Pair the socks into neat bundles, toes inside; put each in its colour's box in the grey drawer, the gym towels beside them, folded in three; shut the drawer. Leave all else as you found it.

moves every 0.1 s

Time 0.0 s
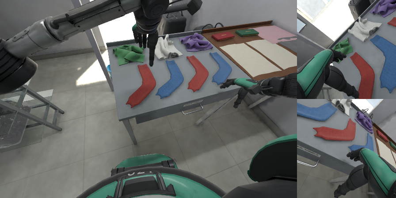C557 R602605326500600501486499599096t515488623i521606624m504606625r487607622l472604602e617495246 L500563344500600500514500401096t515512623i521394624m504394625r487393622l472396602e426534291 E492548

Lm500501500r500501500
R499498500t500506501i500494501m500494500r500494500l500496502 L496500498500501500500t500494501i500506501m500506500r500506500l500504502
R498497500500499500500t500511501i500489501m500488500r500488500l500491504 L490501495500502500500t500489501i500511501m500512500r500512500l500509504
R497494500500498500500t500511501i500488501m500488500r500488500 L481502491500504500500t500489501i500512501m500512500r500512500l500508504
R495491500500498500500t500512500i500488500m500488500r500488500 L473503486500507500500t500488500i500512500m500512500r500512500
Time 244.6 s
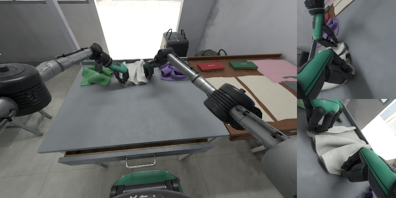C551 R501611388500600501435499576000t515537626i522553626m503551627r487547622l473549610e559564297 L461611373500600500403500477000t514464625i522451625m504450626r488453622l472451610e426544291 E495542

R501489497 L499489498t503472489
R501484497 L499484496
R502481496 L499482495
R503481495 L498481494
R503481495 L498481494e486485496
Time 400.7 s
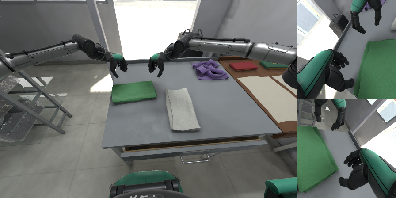C551 R510590372495600505430493571041t515519624i521575626m504575626r488576622l473578609e589529295 L462590368504600505443507418043t515482624i521424626m504424625r488424622l473422610e398537278 E495542

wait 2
R500499500
B500496500
B500490500
B500482500
R503500500 B499475500
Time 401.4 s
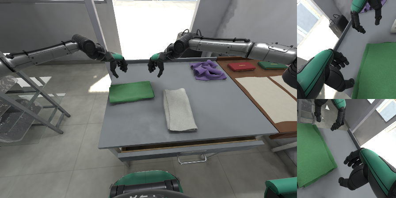C551 R510590372495600505430493571041t515519624i521575626m504575626r488576622l473578609e589529295 L462590368505600505443507418043t515482624i521424626m504424625r488424622l473422610e397537278 E495542

B499468500
B499462499
B499456499
B499450500
B499445500
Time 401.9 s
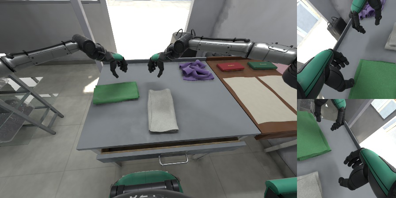C551 R510590372495600505430493571041t515519624i521575626m504575626r488576622l473578609e587529295 L462590368504600505443507418043t515482624i521424626m504424625r488424622l473422610e395537278 E495542

B499441500
B498438499
B498436499
B498435500
B499434500
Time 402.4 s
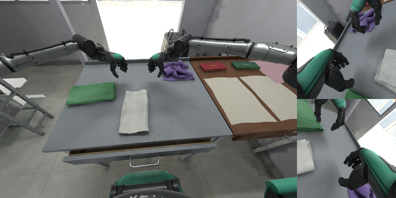C551 R510590372495600505430493571041t515519624i521575626m504575626r488576622l473578609e586529295 L462590368504600505443507418043t515482624i521424626m504424625r488424622l473422610e394537278 E495542

B499434499
B499435499
B498436500
B498439500
B499444500
